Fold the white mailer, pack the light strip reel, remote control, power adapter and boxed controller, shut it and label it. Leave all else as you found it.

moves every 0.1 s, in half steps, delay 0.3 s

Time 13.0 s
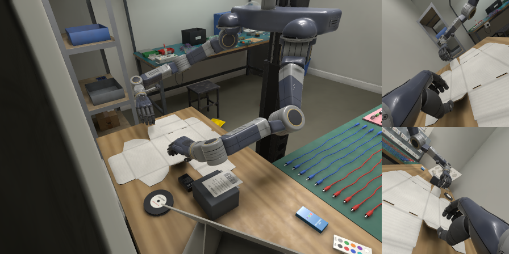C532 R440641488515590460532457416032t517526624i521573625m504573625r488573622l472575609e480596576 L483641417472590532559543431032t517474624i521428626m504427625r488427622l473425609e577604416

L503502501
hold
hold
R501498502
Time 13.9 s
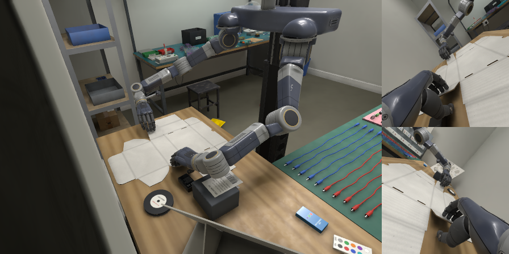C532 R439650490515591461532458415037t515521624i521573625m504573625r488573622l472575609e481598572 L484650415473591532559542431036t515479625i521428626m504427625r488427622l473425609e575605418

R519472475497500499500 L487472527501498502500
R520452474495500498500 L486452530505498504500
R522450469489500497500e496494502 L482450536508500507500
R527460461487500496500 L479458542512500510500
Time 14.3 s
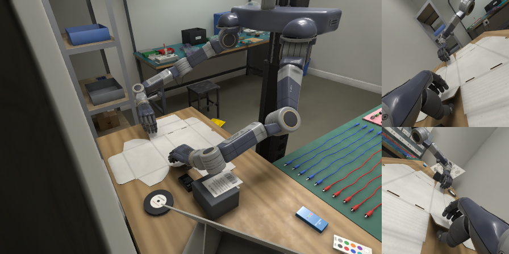C532 R443650484515591461532458415037t515521624i521573625m504573625r488573622l472575609e482599572 L481650420473591532559542431036t515479625i521428626m504427625r488427622l473425609e575607419

R532474452484500495500 L474474549514500513500e488508513
R534490449483500493500t500502500 L472490555514500513500e485512519
R534508449483500493500 L472508555515500512500e480518526
R534522451481500494500 L473524552515500512500e477520530
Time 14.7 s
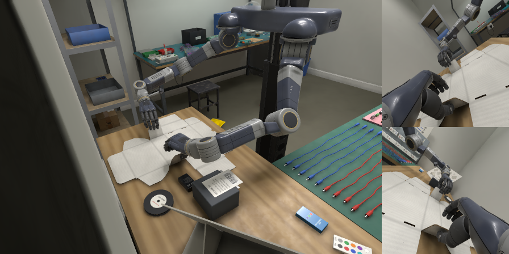C532 R447640477517587455531452418038t515520624i521573625m504573625r488573622l472575609e482599573 L477640428468587536558548434037t515480625i521428626m504427625r488427622l473425609e576609420

R527538461481500494500t501503500 L478540540513500512500t500497499
R519546475486500494500 L486544530512500510500
R512530487492500497500 L495528516506500508500
R505500497 L502500504501500502500t501500500
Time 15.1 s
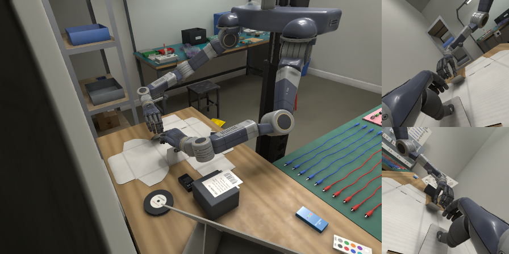C532 R455641465522580444529440426038t515520624i521573625m504573625r488573622l472575609e485605567 L470641440460580546552561440038t515480625i521428626m504427625r488427622l473425609e572612425

R501456506506502504500 L505456497495500496500
R500422513513500504500t500499500e478468540 L511424495489500492500
R508416529513500504500t500498500e478464554 L530416493488500490500t500501501
R519426546512500505500e489472566 L552426496489500492500t500501501
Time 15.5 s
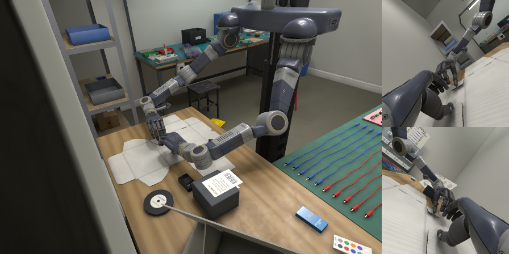C532 R457646461524575438527434430035t515523624i521573625m504573625r488573622l472575609e487608562 L467647444457575550549566443034t515477624i521428626m504427625r488427622l473425609e570614429

R535446568514500506500e501478580 L575448498488500490500
R545468585519500506500e511482588 L595470501486500487500e574508482
R550486593519500506500e522486587 L606486502486500485500e579512491
R553500594517498507500e532490585 L608500501486500487500e577518506
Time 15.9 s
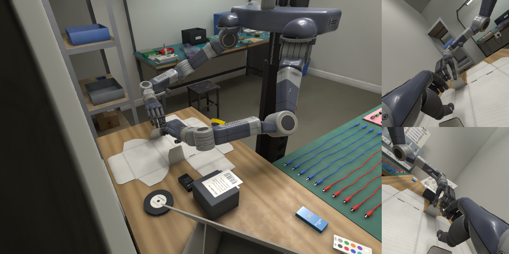C532 R458630467521581446529442424037t515522624i521573625m504573625r488573622l472575609e484602575 L474630442461581543553558438036t515478625i521428626m504427625r488427622l473425609e578613423

R552518593513498504500e544502578 L606518500491502491500e576528522
R548536590e558518569 L604536501495502494500e575534541
R545548589504498500500 L601548500e571540556
R545552587 L598554499e564540568
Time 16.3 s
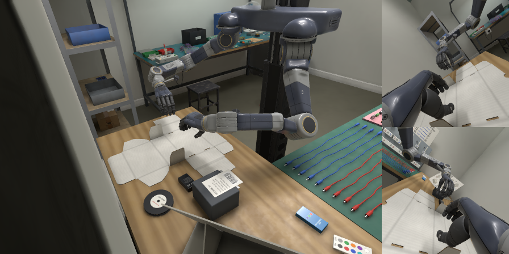C532 R469627487516589457532455417037t515521624i521573625m504573625r488573622l472575609e489599595 L496627442469589534559545433036t515478625i521428626m504427625r488427622l473425609e595616422

R545554585 L597556500e555536577
R541550576 L588550500
R525530544 L552530500
R507510514
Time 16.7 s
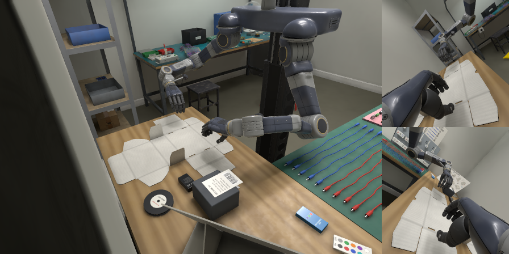C532 R479636507515591461532458415037t515521624i521573625m504573625r488573622l472575609e505604610 L518637441472591531560542432036t515478625i521428626m504427625r488427622l473425609e612625435

hold
R499500498500500500500
L503500501
hold
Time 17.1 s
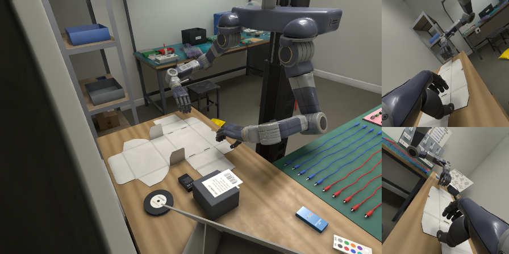C532 R484643518515591461533458415037t515521624i521573625m504573625r488573622l472575609e516607615 L530643441472591531560542432036t515478625i521428626m504427625r488427622l473425609e618629446

hold
L503500501
hold
L503500501
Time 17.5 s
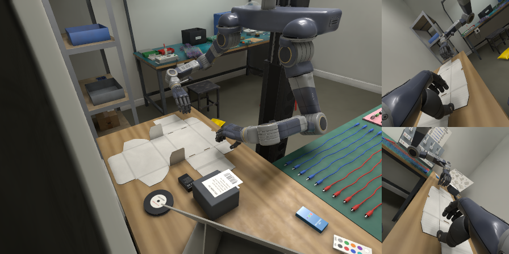C532 R484643517515591461533458415037t515521624i521573625m504573625r488573622l472575609e516607615 L530643441472591532559542432036t515478625i521428626m504427625r488427622l473425609e617629445

hold
hold
R503518501 L500516500
R502534499 L500532500
R502540499 L500538500
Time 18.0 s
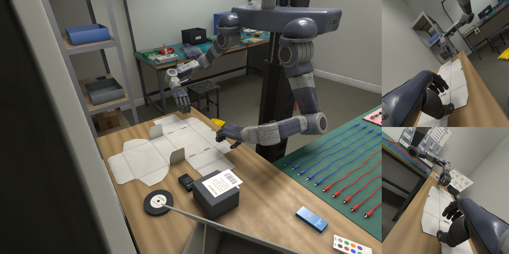C532 R484643517515591461533458415037t515521624i521573625m504573625r488573622l472575609e516607615 L530644441472591532559542432036t515478625i521428626m504427625r488427622l473425609e618629445

R502536499499500498500 L499536498
R502522499 L500520500
R504510498 L499510503500502500500t499502500
R508508489t500497501e497500499 L494508510t500504500
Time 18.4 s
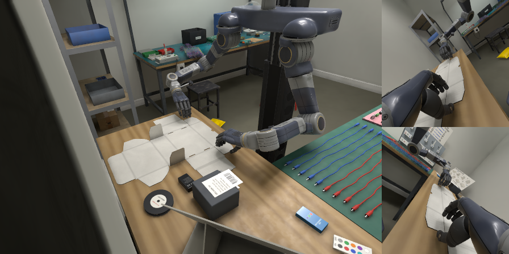C532 R484650517515591461532458415037t515521624i521573625m504573625r488573622l472575609e517610614 L530650441472591532559542432036t515478625i521428626m504427625r488427622l473425609e617630448

R511506481500500500500t500496501e496502497 L489506517t500505500
R514506479t500495501e499506494 L486506521t500506501
R514504479t500494501e499506494 L488504520t500506501
R511502486 L492502515t500506501
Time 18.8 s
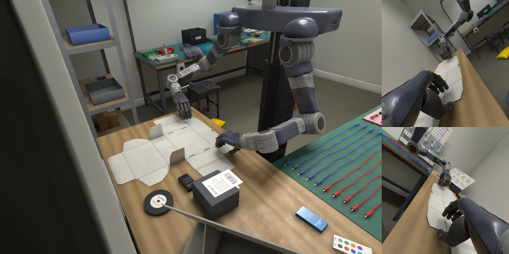C532 R485651516515591461532458415034t515524623i521573625m504573625r488573622l472575609e517611613 L529651442472591532559542431033t515475624i521428626m504427625r488427622l473425609e616630448

R507500492t501497501 L496500509t500503501
R505494493t502499501 L496494506t501501501
R506484495t502501501 L498484505t501499501
R507468492 L497468511t501497500
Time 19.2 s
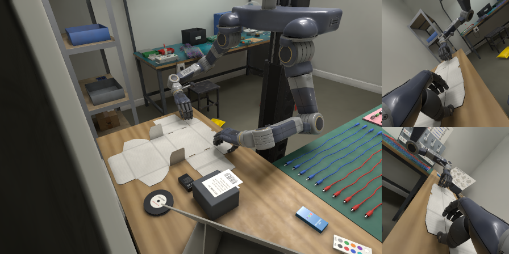C532 R486651514515591461532458415040t513518624i521573625m504573625r488573622l472575609e516610612 L528650445473591531559542431039t514482624i521428626m504427625r488427622l473425609e616631449

R510454488t502505500 L495454516e502494486
R518450477497500499500t502507499 L489450523502500504500t502493500e499494485
R524450468495500498500t502510499 L483452533505500504500t502491500e494498492
R528460459489500497500t503513499 L477460543510500506500t503488499e488504504
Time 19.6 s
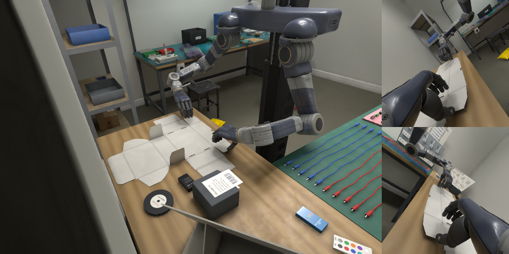C532 R487646512515591461532458415044t514514625i521573625m504573625r488573622l472575609e515610613 L526646446473591532559542431044t514486625i521428626m504427625r488427622l473425609e615631448

R529472456486500494500t503516499 L474472547512500510500t503484499e488508515
R524490468488498495500t504520498 L482490534t504480498
R511508486t504521498 L492508515t505478498
R485514523502500499500t504509499 L511514477502500499500t504489498
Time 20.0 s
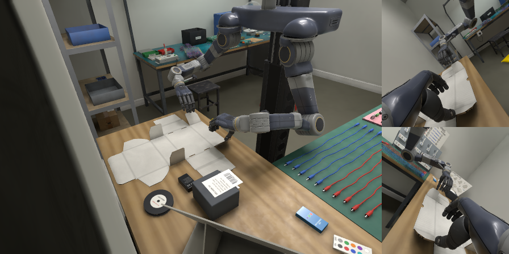C532 R491635506515589457531454417049t513509625i521573625m504573625r488573622l472575609e513608613 L523635452470589534558546433049t512492625i521428626m504427625r488427622l473425609e614630445

R467512558507500501500t502500500e509482522 L532512443495500496500t502499500
R467526562508500503500t501496501e511484521 L539526440495500494500t501504501
R474542549506500504500t498491501e513498512 L534544451495500496500t498509502
R486562530t498491501e514512497 L521562471t498509502
